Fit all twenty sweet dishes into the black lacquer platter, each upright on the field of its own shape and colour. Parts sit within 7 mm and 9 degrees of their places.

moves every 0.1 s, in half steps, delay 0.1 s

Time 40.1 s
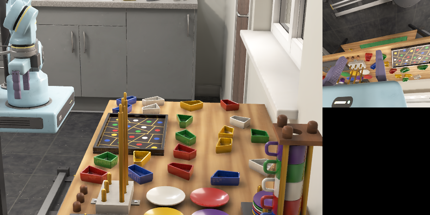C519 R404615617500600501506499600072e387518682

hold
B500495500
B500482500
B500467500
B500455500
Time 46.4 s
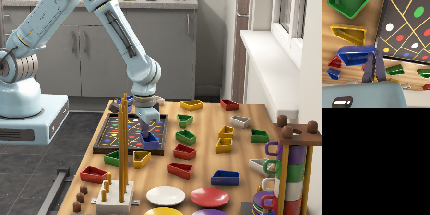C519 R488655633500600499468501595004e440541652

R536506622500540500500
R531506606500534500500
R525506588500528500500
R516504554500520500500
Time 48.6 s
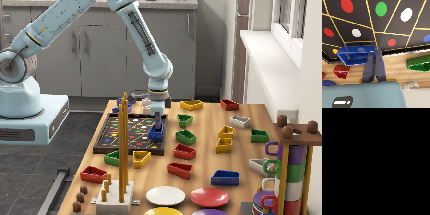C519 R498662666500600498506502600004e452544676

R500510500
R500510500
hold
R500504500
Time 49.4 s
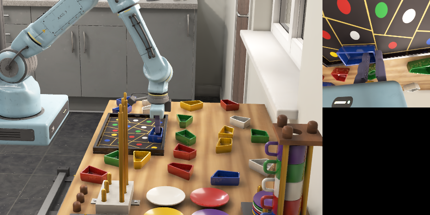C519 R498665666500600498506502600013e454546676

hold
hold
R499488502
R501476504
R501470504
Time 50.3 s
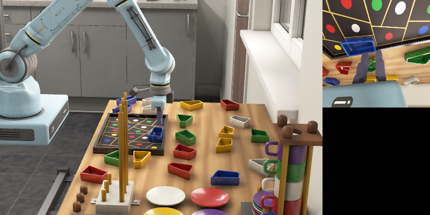C519 R501657666500600499513501599017e451542677

R591498488516556496500
R608500486517566492500
R614500486518570488500
R616500485516572486500
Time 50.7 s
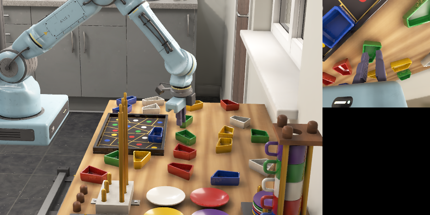C519 R521657664506599509552489584017e458550674

R616500485514572485500
R616500487513572483500
R616502485510572480500
R616504485508572479500
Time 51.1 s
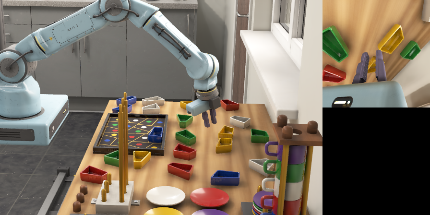C519 R546657661523597512586474544017e467563674

R614506486503570480500
R597506488501560482500
R579506493500548484500
R550504493499530489500
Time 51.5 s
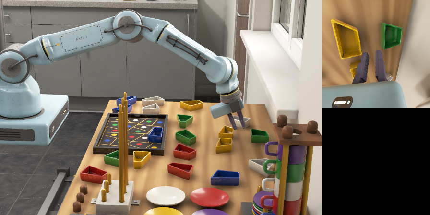C519 R569658658538593499593462499017e475581681

R526504497500516494500
hold
R502500499
hold
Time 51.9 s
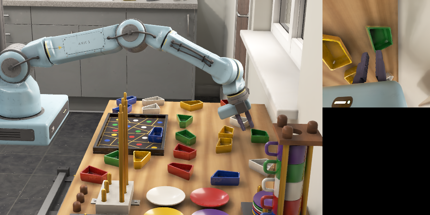C519 R574659658541591495590458489017e478589682

hold
R502508499
R506516500
R509522498
R509520498
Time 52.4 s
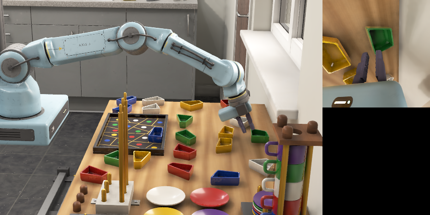C519 R575661658541591495590459489017e478591682

R509522498
R509524498
R506518500
R502512499
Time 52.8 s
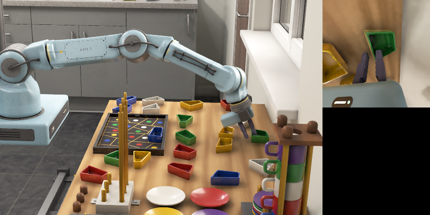C519 R576666657541591495590459489017e480597681

R500504500
R498502499
hold
hold
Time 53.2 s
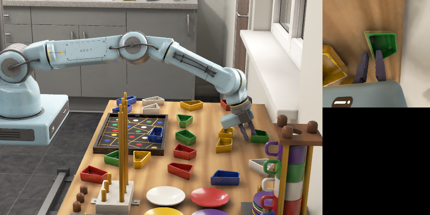C519 R576667657541591495590458489017e480598680

R500500500500500500483
hold
hold
hold
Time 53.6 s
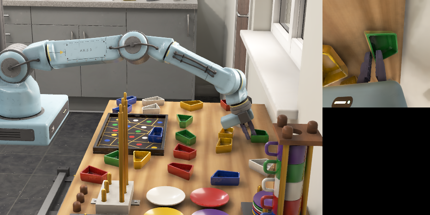C519 R576667657541591495590458489006e480598680

hold
hold
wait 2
R500484500
R500466500
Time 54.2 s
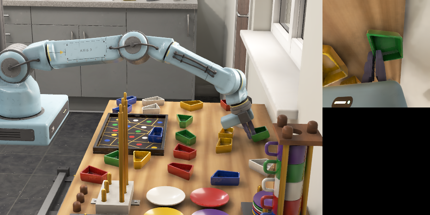C519 R576667657541591495590458489004e480598680

R500456500
R500456500
R499462502500498500500
R495468503500496500500
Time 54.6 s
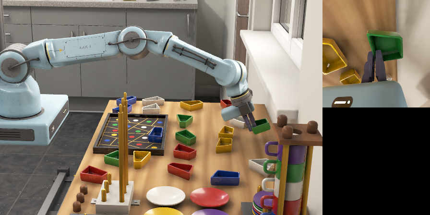C519 R576659657541591495590458489004e479593681

R479484507499484502500
R459492512498466506500
R433496517500446508500
R413500523499430510500
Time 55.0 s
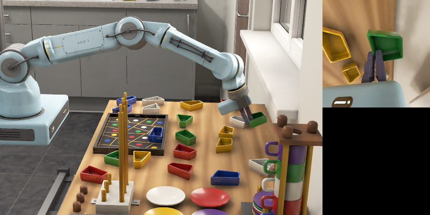C519 R572654659540592500592460502004e477584681

R398500532497418512500
R388500535495410511500
R383500534493406510500
R378500535491402510500
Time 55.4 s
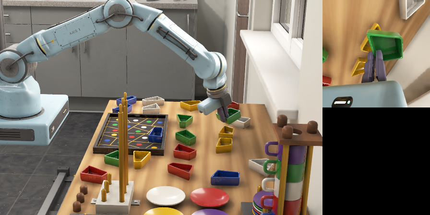C519 R551654665528594518577467554004e468566673

R375500538487400509500
R373500539486398506500
R373500539486396504500
R375500538487398503500
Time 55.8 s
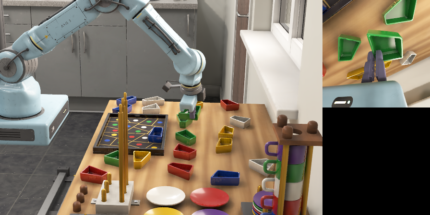C519 R524654673507597523520476595004e458552668

R373502537485398500500
R375502538486398498500
R375502538487396494500
R378502536490400491500
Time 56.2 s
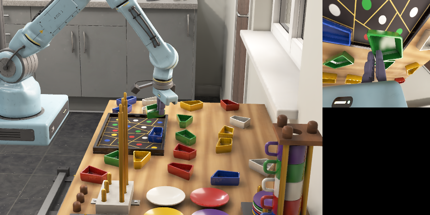C519 R496655681493599512447486584004e448541671

R387504533492410492500
R405506529494424492500
R431506522497446495500
R463504513499470498500
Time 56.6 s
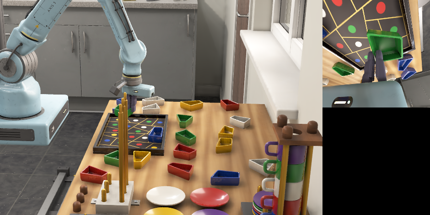C519 R470655689496600501404496527004e437531677

R484504504500486500500
R496502501
hold
hold
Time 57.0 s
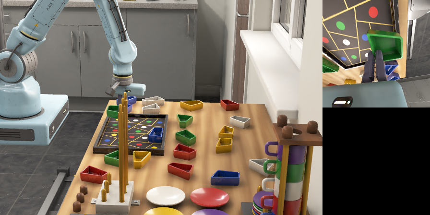C519 R467656690497600500402497517004e437531678

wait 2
R498504499
R498510499
R498512499
R500510500
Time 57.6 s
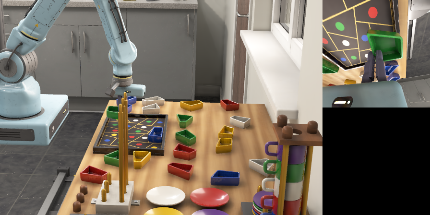C519 R467657690497600501402497517004e438531678

R500510500
R500510500
R500510500
R498510499
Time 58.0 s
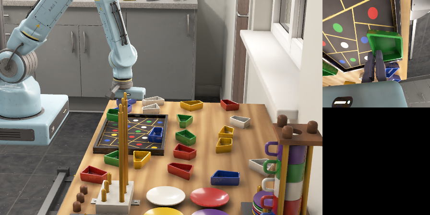C519 R467659690497600500402497517004e440533679

R500510500
R500510500
R500512500
R498512501
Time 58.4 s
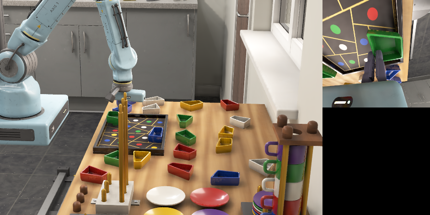C519 R467662690497600500402497517004e442534679

R499510502
R500508500
R501506498
hold
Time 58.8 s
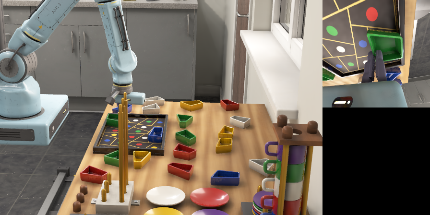C519 R466664690497600500402497517004e444536680

R500502500500498500510
R500502500500498500507
R500500500
hold
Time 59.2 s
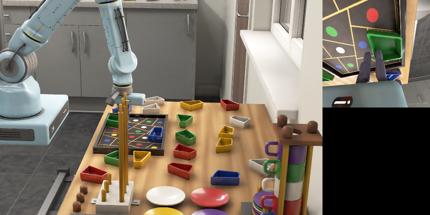C519 R466665690497600500401497517016e445536680

hold
hold
R498490501
R495478503
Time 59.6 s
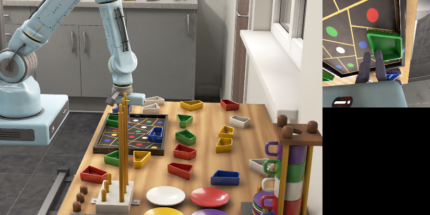C519 R466664690497600500401497517013e445536680

R496472501
R499474504500502500500
R499480518500508500500
R496488536498516499500
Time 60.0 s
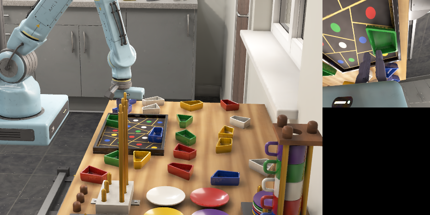C519 R466659691497600500402497518013e440532679

R492496564498526499500
R490500587501534498500
R489502601501540498500
R488506603499542498500
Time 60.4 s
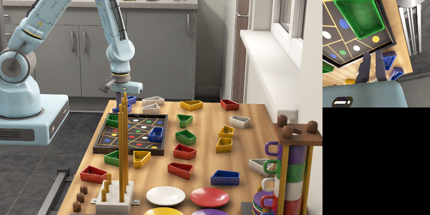C519 R464658706498600500408498538013e439531690

R489508592499536498500
R490510572500530500500
R494508544500520500500
R497506524500510500500
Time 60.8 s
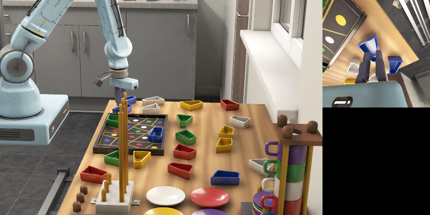C519 R462660723499600500421499561013e438532707

R499502510
hold
hold
hold
R500510500
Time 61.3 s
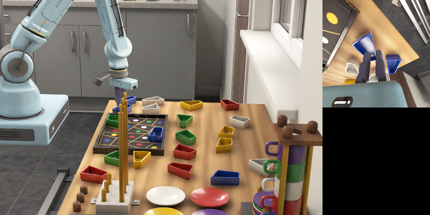C519 R461660725499600500422499563013e438533710

R500520500
R500526500
R501526498
R502520499
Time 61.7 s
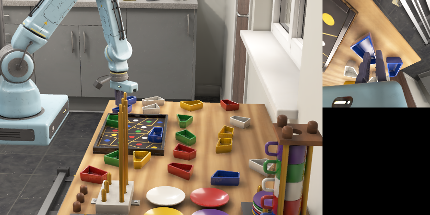C519 R461664725499600500422499563013e440535712

R502510499
R502504499
R501500498
hold
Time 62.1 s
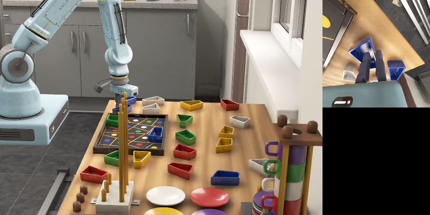C519 R462667725499600500422499563013e443537713

R500500500500500500487
R500500500
hold
hold
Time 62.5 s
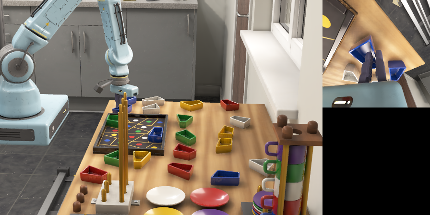C519 R462667725499600500422499563004e443537713

hold
hold
hold
hold
R500484500
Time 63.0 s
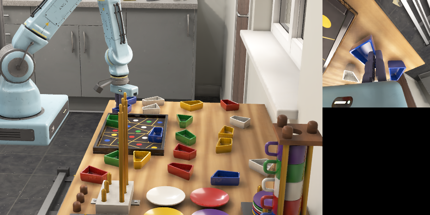C519 R462667725499600500422499563003e442537713

R500468500
R501458498
R501458498500504500500
R502464492500516500500
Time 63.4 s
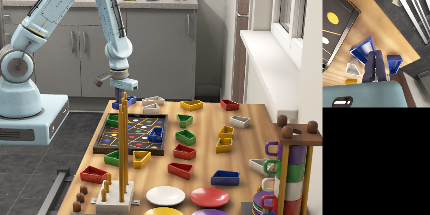C519 R462659725499600500423499564003e436532709

R507472483500532500500
R512482472500556500500
R515492463500578500500
R515498454498590499500
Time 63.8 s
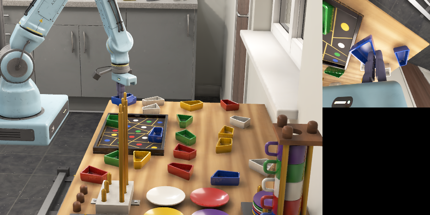C519 R464654720499600500446499584003e433529707

R515500452498594499500
R517500453498596499500
R518500451500598500500
R518500451500596500500
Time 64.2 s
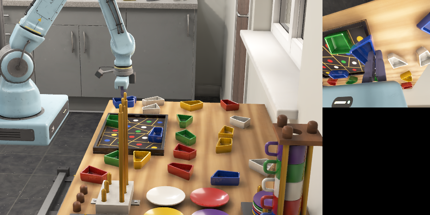C519 R467654710499600499515501599003e433529707

R518500451498598499500
R517500453498596499500
R517500453500596500500
R518500449499596502500
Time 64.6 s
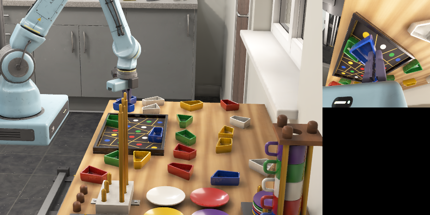C519 R471654700499600499578501563003e435530707

R518500451499598502500
R517502453500596500500
R515506452500594500500
R515506461500580500500
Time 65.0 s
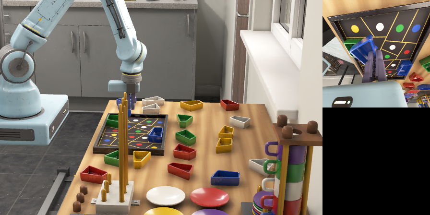C519 R475655689498600500600502494003e439533709

R511506470500564500500
R505504481500540500500
R503504488500520500500
hold
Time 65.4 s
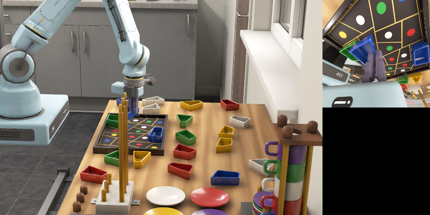C519 R477656683498600501589502454003e442537710

hold
hold
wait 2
R500504500
R499508502
